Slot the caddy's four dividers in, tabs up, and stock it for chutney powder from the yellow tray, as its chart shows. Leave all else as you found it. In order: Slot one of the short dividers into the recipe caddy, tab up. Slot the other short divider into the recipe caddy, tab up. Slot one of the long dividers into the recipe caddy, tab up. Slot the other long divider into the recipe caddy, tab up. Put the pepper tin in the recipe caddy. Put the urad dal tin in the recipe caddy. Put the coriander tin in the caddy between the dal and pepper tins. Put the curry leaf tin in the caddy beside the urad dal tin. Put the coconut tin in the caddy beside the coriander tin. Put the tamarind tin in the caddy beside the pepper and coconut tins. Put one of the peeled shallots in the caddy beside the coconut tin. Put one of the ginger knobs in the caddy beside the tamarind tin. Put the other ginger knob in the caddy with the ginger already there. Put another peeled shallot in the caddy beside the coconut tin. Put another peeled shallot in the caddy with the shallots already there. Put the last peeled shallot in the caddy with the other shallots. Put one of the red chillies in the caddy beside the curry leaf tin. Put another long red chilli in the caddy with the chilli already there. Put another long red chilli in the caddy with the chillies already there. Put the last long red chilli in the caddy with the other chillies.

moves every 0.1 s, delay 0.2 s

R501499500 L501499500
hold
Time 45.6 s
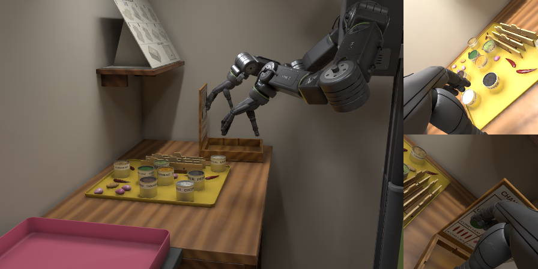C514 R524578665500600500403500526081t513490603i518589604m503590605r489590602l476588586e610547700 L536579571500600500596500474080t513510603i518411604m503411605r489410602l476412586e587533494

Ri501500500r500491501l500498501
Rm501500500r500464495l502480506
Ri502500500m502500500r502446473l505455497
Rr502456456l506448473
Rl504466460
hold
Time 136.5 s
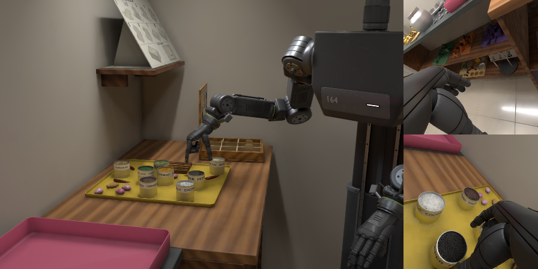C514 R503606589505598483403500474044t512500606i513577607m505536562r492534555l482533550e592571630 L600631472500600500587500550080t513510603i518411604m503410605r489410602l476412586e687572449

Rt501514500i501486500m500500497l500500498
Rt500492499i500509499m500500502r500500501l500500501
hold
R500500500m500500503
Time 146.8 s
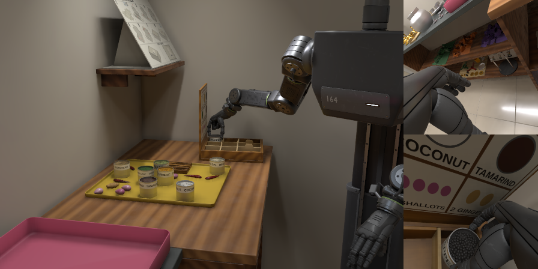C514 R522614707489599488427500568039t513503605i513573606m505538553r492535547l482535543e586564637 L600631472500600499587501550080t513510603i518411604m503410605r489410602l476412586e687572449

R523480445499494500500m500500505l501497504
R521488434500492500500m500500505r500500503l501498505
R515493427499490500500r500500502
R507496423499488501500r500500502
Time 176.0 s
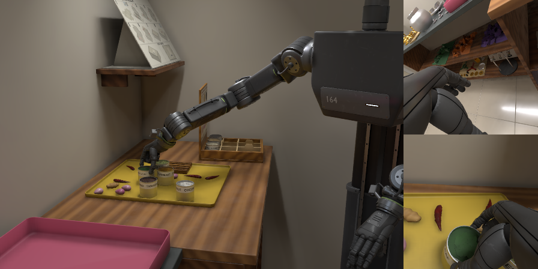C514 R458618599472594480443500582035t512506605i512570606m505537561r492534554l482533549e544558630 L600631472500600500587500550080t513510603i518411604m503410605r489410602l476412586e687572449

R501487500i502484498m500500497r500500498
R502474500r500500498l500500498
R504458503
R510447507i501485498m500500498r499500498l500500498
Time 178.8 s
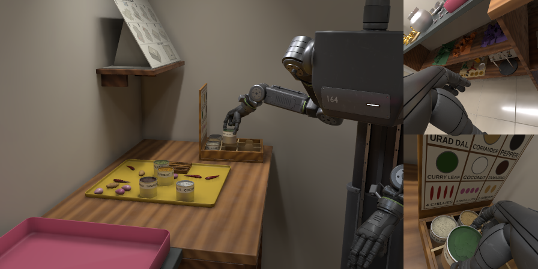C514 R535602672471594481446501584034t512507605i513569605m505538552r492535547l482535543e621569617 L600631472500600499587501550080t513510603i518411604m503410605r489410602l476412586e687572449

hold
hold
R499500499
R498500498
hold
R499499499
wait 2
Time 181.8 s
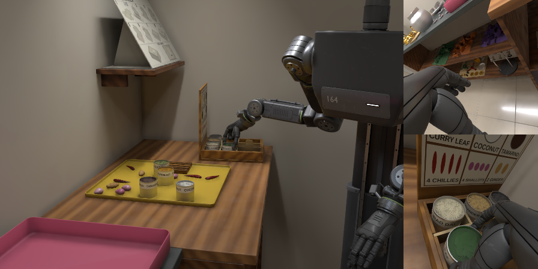C514 R534617672472594481447501585036t513506604i513570605m505538552r492536547l482535543e617574614 L600631472500600499587501550080t513510603i518411604m503410605r489410602l476412586e687572449

R496483495501498499500t500498500i500502500
R487480484501494499500t500495500i500506500m500500502r500499501l500499501
R477481471502489498500i500506500m500499505l500500502
R467484458503484497500i500505500r500498505l500499503
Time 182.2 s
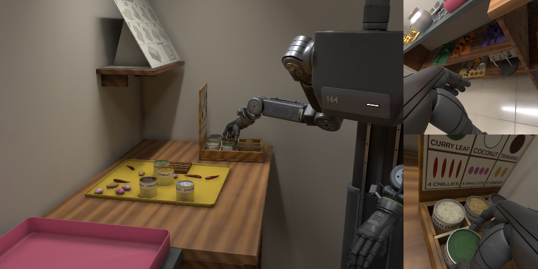C514 R534614671473594481446501584039t513504604i513572605m505538552r492536547l482535543e618574614 L600631472500600499587501550080t513510603i518411604m503410605r489410602l476412586e687572449

R461486450503481496500t500499500m500500505r500499504l501498504
R459488444504479496500m500500505l501498504
R459489441504479496500r500500502l500500502
R460491438504478496500m500499503l500500502
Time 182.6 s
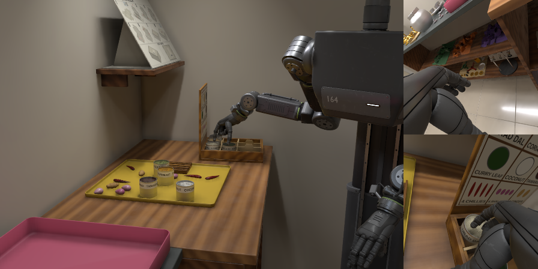C514 R524609659479596480433501574046t513500604i513578606m505537558r492534551l482533547e616573616 L600631472500600499587501550080t513510603i518411604m503410605r489410602l476412586e687572449

R462492436504478497500r500500502
R465493434504478497500m500500501
R467494434505478498500r500500502l500500501
R470495432505478498500
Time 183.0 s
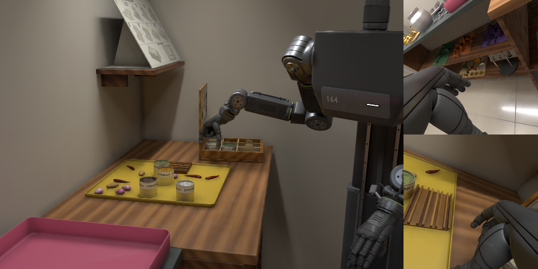C514 R512606640488597481418501557045t513500604i513578606m505536562r492534553l482533549e610575619 L600631472500600499587501550080t513510603i518411604m503410605r489410602l476412586e687572449

R472495431505477498500
R475495430505477498500r500500501
R477495430505477498500e463495517
R480497429506477499500e461491520
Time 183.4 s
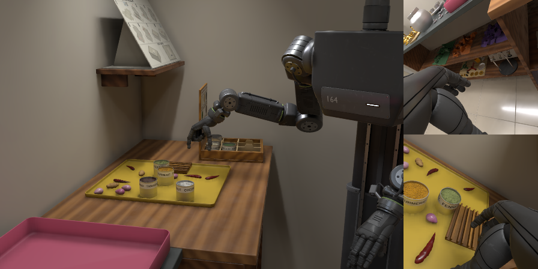C514 R502605619495599485407500536045t513500604i513578606m505537562r492534555l482533550e601577622 L600631472500600499587501550080t513510603i518411604m503410605r489410602l476412586e687572449

R483498428506477499500e456484525
R487500427505477500500e453488518
R490501427505476500500e448486516
R492502427505476500500e444486510
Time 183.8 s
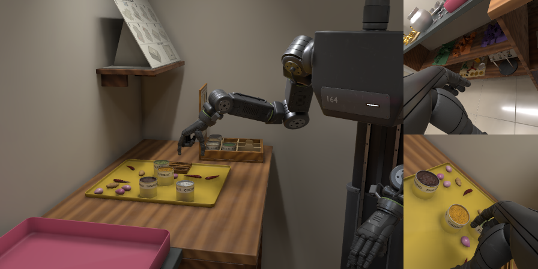C514 R496604597499600491401500512045t513500604i513578606m505537562r492534555l482533550e589575627 L600631472500600499587500550080t513510603i518411604m503410605r489410602l476412586e687572449

R494504429505477500500e443489503
R495504437505480501500
R497504449504483501500
R498502467
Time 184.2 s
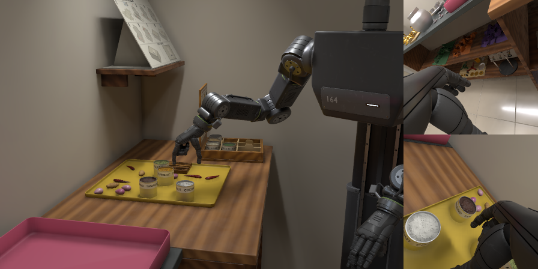C514 R493605575501600497401500487045t513500604i513578606m505537562r492534555l482533550e572571631 L600631472500600499587500550080t513510603i518411604m503410605r489410602l476412586e687572449

hold
R500499493
hold
hold
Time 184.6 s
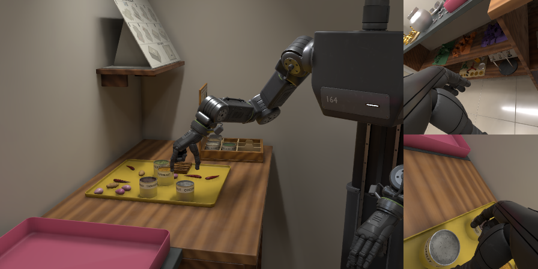C514 R492606564500600501403500476045t513500604i513578606m505537562r492534555l482533550e562571629 L600631472500600500587500550080t513510603i518411604m503410605r489410602l476412586e687572449

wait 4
R502500501
hold
hold
hold
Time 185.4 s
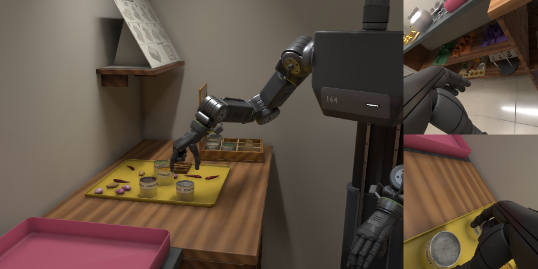C514 R492606564500600500403500475045t513500604i513578606m505537562r492534555l482533550e562571628 L600631472500600500587500550080t513510603i518411604m503410605r489410602l476412586e687572449

R502511495500499500500t500498500i500502500
R503523491
R503529491
R502529495
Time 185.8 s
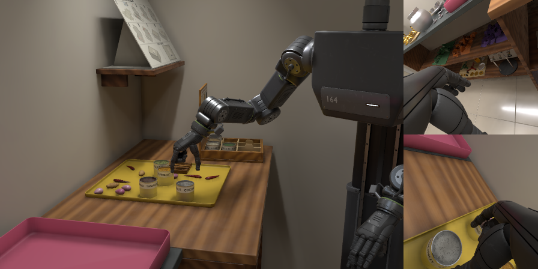C514 R492607564500600500403500475047t513499604i513579605m505537562r492534555l482533550e562571628 L600631472500600500587500550080t513510603i518411604m503410605r489410602l476412586e687572449

R501524497
R501519499
R501512500
hold
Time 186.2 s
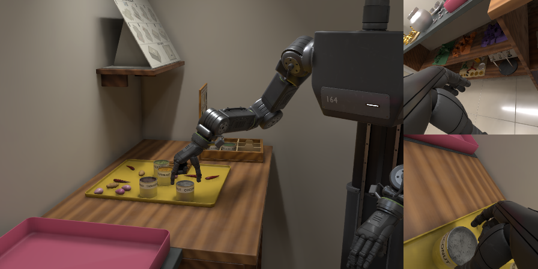C514 R493616562500600500403500474048t513498604i513580605m505537562r492534555l482533550e564574626 L600631472500600500587500550080t513510603i518411604m503410605r489410602l476412586e687572449

hold
hold
hold
Rt500503500i500498500
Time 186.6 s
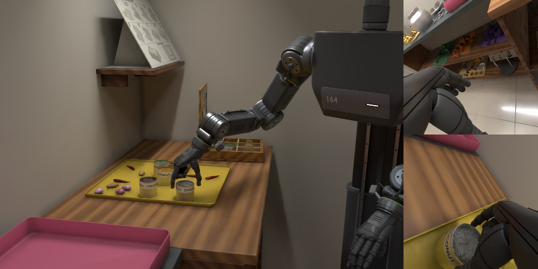C514 R493618562500600500403500474048t513498604i513580605m505537562r492534555l482533550e564575625 L600631472500600500587500550080t513510603i518411604m503410605r489410602l476412586e687572449

Rt500506500i500496500
Ri500496500
Rt500505500i500496500
Rt500505500i500496500
Ri500496500
Rt500504500i500496500
Rt500504500i500496500
